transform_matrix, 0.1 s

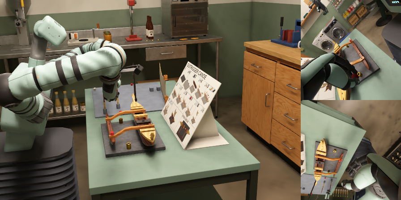R 404 -385 318, 31 93 -20, -42 -5 -90, 20, tips 13 23 105, 20 55 105, 5 56 105. L 395 119 176, -2 4 -100, -16 99 4, 8, tips 13 -27 104, 20 -47 105, 5 -48 105. Base. Camera 329 -1427 626, 16 93 -32, 98 -19 -5
right matrix: 0.849 -0.425 0.314 0.404 -0.369 -0.052 0.928 -0.385 -0.378 -0.904 -0.201 0.318; gripper: 0.020; thumb: 0.013 0.023 0.105; index: 0.020 0.055 0.105; middle: 0.005 0.056 0.105
left matrix: -0.988 -0.156 -0.016 0.395 -0.156 0.987 0.040 0.119 0.010 0.042 -0.999 0.176; gripper: 0.008; thumb: 0.013 -0.027 0.104; index: 0.020 -0.047 0.105; middle: 0.005 -0.048 0.105
base: 0.000 0.000 0.000

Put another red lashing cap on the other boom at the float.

right matrix: 0.849 -0.424 0.314 0.404 -0.369 -0.051 0.928 -0.385 -0.378 -0.904 -0.200 0.318
left matrix: -0.994 -0.104 -0.015 0.384 -0.104 0.994 0.042 0.069 0.011 0.043 -0.999 0.168; gripper: 0.000; thumb: 0.013 -0.033 0.102; index: 0.020 -0.045 0.104; middle: 0.005 -0.044 0.104
